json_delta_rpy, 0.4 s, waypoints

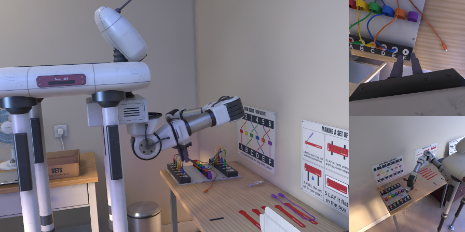R 484 359 127, 22 10 -97, 42 -91 1, 21. Base. Camera 47 -1252 608, 23 96 -16, 97 -24 -5

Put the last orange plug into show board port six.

{"arm": {"position": {"x": 47.7, "y": -97.3, "z": -39.7}, "rotation": {"roll": -15.2, "pitch": 30.0, "yaw": 13.5}}, "base": {"forward": 0.0, "left": 0.1, "turn_left": 0.0}}
